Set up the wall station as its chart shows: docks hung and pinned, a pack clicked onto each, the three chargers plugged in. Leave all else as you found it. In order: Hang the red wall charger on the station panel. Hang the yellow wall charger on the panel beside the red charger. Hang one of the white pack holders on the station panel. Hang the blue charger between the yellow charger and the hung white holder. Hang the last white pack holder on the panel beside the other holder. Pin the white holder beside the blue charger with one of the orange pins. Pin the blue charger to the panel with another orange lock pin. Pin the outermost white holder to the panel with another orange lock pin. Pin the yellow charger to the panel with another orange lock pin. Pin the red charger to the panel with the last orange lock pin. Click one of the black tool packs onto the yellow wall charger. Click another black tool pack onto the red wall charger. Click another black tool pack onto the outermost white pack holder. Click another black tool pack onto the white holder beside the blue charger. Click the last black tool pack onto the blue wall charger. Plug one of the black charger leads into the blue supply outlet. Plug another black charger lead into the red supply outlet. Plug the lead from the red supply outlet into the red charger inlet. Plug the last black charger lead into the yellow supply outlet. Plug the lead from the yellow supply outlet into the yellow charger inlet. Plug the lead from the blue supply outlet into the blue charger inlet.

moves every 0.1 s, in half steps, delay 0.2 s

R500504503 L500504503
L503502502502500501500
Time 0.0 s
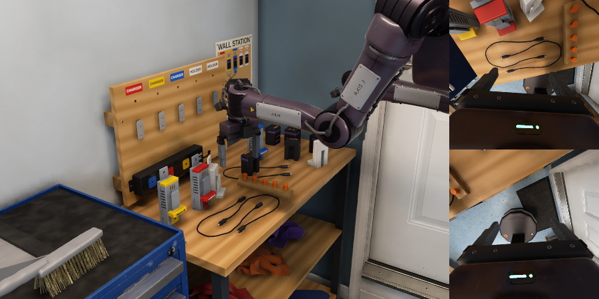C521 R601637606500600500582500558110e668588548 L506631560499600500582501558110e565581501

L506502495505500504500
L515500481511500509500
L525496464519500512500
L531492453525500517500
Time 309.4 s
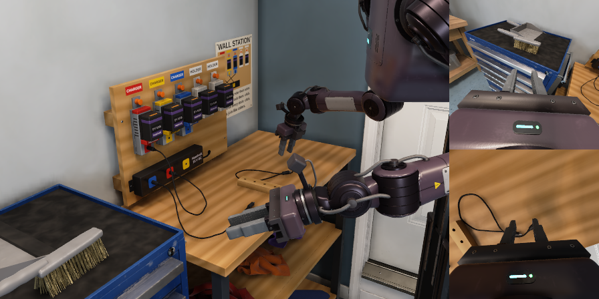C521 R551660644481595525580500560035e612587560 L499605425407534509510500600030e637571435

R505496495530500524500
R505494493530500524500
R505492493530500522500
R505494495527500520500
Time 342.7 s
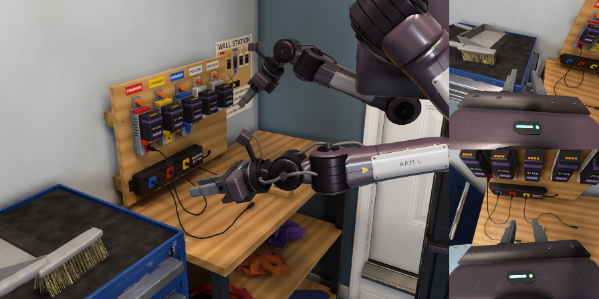C521 R512594590442577526541500591034e622589557 L480605470414534539541500591030e617571435

B510491421
B510491420
B510490419
B510490420
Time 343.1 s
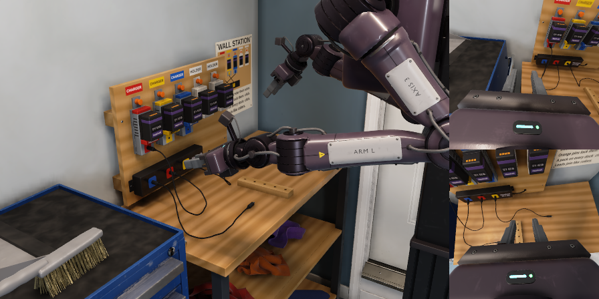C521 R536594615450577540562500579034e634589557 L476605506426534558562500579030e600571440

B509491422
B509492425
B509492428
B508491432
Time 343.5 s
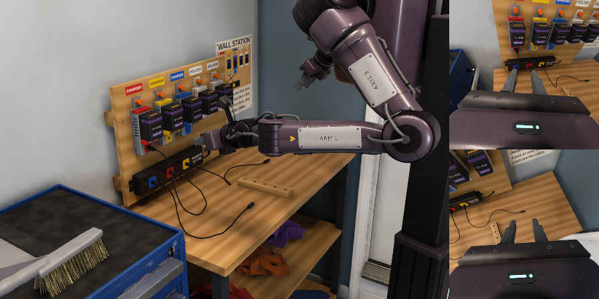C521 R566594634461577551579500561034e647589554 L481605543442534574579500561030e586571448

R501504505500500500500 B508489437
B508490443
B508493451
R512512533 B506495459
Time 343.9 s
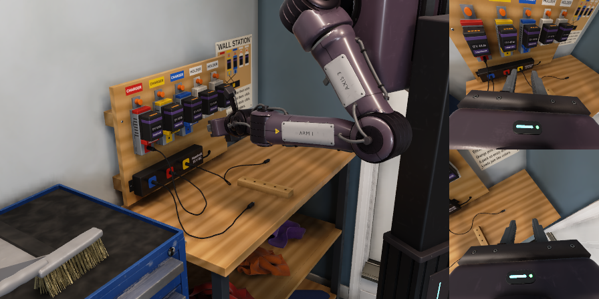C521 R591592639472576558589498545034e654589546 L491604567459534585590499544030e575572459

R507502522 B504497467
R507494511 B502499475
R507492506504502499500 B501501483
B500501492
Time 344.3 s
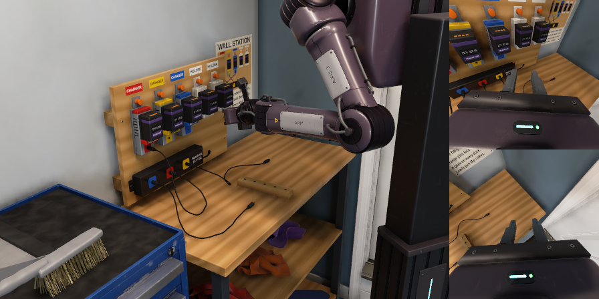C521 R611594647479577560594500533034e654590542 L502604588469535589594500533030e571573469

hold
R508504517500500500500
hold
R509500513
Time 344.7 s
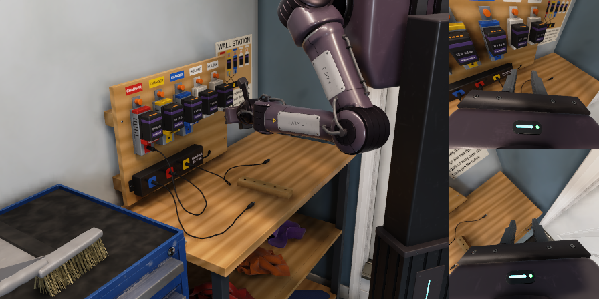C521 R613593646481576562595499531034e656590541 L503604589471534589595499531030e569573470

R510498511
hold
R507500512
hold
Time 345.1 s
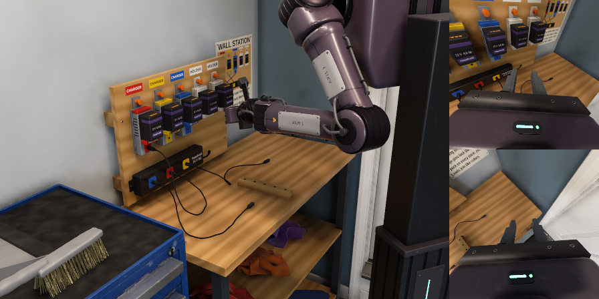C521 R613593646481576561595499531034e656590542 L503604589471534589595499531030e569573470

hold
L505502505
R507506512 L505506505
R508516510e564510517 L503518503e491504481
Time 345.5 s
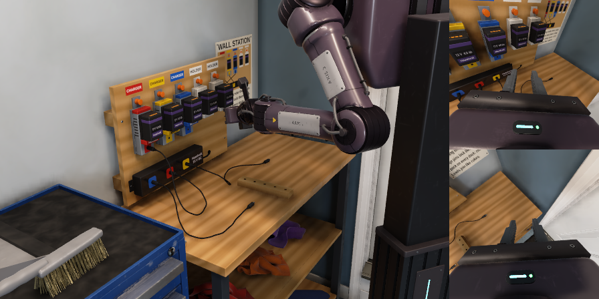C521 R613593647481576561595499531034e656590542 L503604589471534589595499531030e569573470

R510530511e566528518 L501532502e491520479
R507542512e564538517 L501544504e493530481
R507552512e561538510 L501554504e492532483
R507554512e560536508 L501556504500500500500e492532483
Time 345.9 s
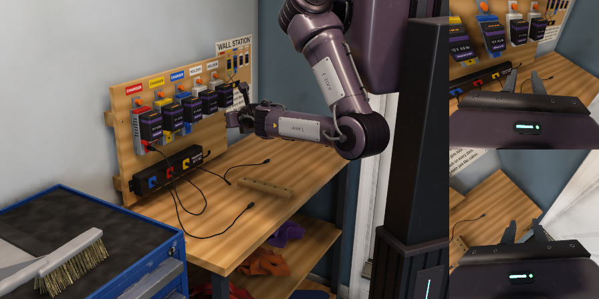C521 R613598647481576561595499531034e656593541 L503609589471534589595499531030e569576470

R509546513e563536513 L501550504e492530483
R510538511e562536517 L501544502e494528482
R508538510e562536517 L501542502e494528482
R507538512e563536519 L501540502e494528482
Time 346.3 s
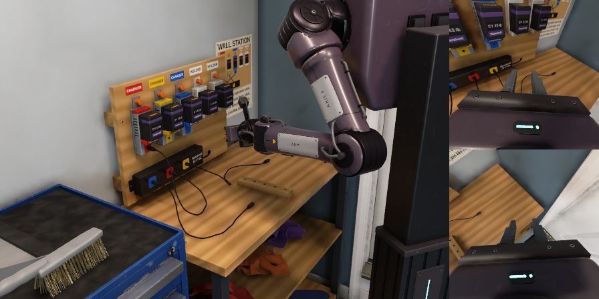C521 R613609647481576561595499531034e655602540 L503620590471534590595499531030e569585470

R507542512e564536517 L501542504e492530483
R508542510e562536517 L501544504e492530483
R508540510e562536517 L501542504e494530484
R508532510e565536522 L501536502e494528482
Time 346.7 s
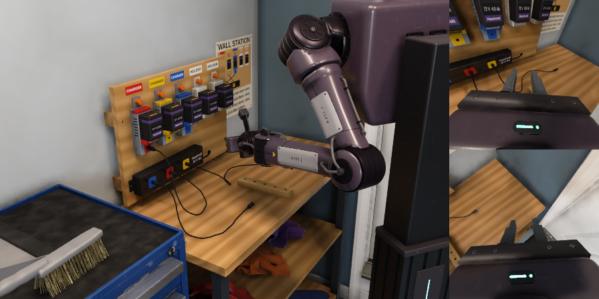C521 R613618647481576562595499531034e655611540 L503628590471534589595499531030e569594470

R508520510e567528526 L503522503e495520480
Re564510523
hold
hold
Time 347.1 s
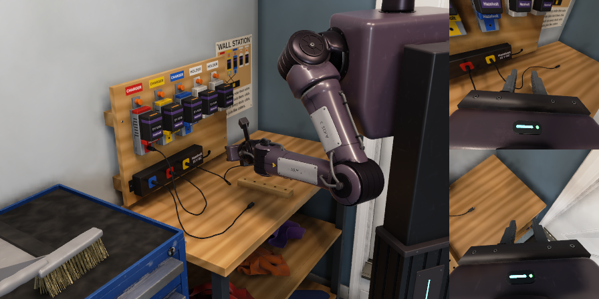C521 R613623647481576562595499531034e656619541 L503634589471534589595499531030e569602470

hold
hold
L504508516498504501504
L511514528498510501500
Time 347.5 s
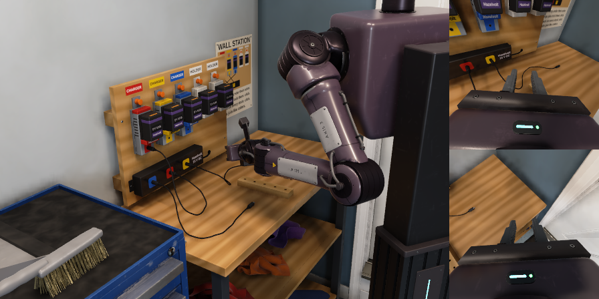C521 R613623647481576562595499531034e656620542 L503634589471534589595499531030e569602470

L520520549496518501500
L527528567491526502500
L531530577491532502500
L535532580491534502500
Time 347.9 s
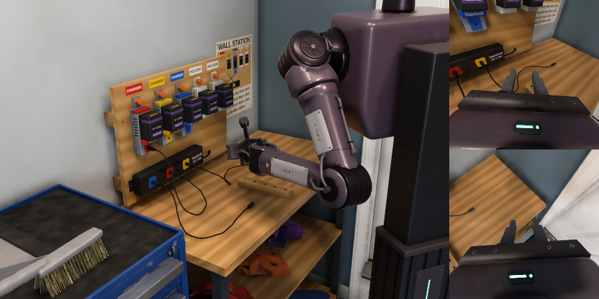C521 R613623647481576562595499531034e656620542 L506636597481536591598501521034e563606472

L535534580489534501500
L535532580489534501500
L535532578491534502500
L535532578491536502500
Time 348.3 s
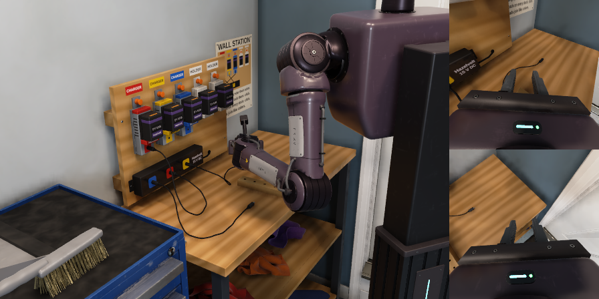C521 R613623647481576562595499531034e656620542 L513643614504543590600503495034e545614484

L535532578489534501500
L533532577489534503500
L533532577491534504500
L532532575491534502500
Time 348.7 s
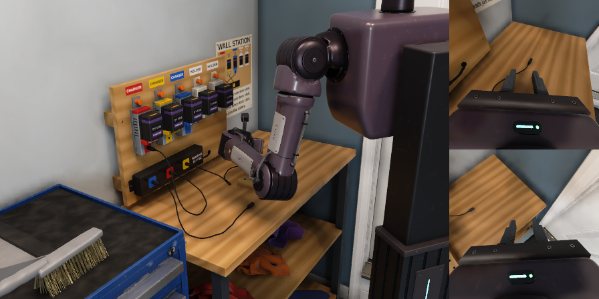C521 R613623647481576562595499531034e656620541 L521650631526549583595503469034e529617502

L531530568492532500500
L527526561492528500500
L522522549493522502500
L516518540495516503500
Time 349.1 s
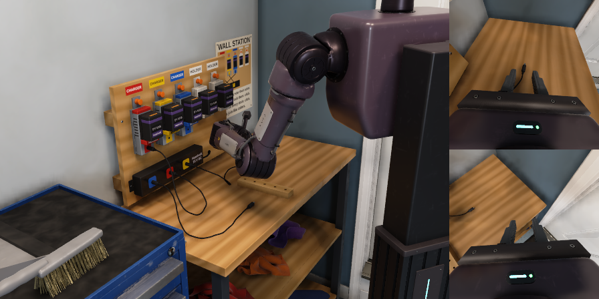C521 R613623647481576562595499531034e657620541 L527656646545554571584501446034e519614526

L510514525496510501500
L506510516496506499500
hold
hold
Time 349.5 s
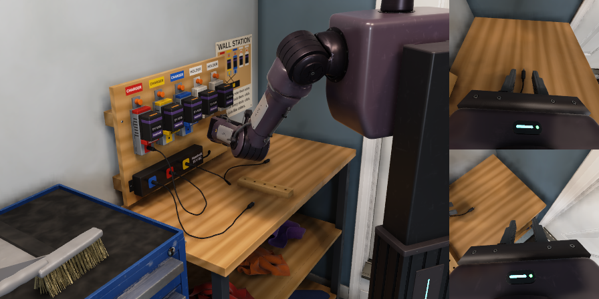C521 R613623647481576562595499531034e657620541 L530658653552557564578500437034e516607541

L501504504499500502500
L501504504
hold
L501506504
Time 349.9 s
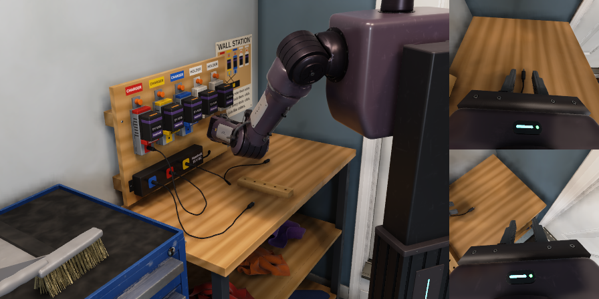C521 R613623647481576562595499531034e657620541 L531658653552558563577500436034e516607543

L502514507
L506526510
L510542515
L513554520500498500500
L513556520
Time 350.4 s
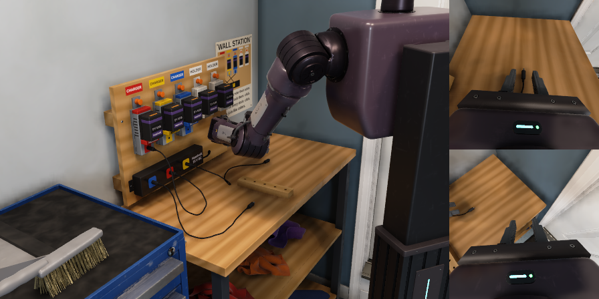C521 R613623647481576562595499531034e657620541 L531661654552558563577500436034e516606544

L510550517
L508538515
L505526512
L502514509
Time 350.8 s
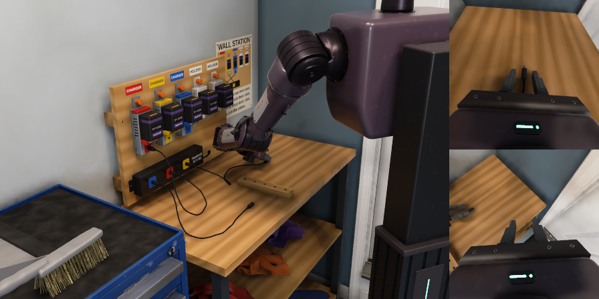C521 R613623647481576562595499531034e657620541 L534671657552558563577500437034e519604550

hold
hold
L501506504500500500466
hold
hold
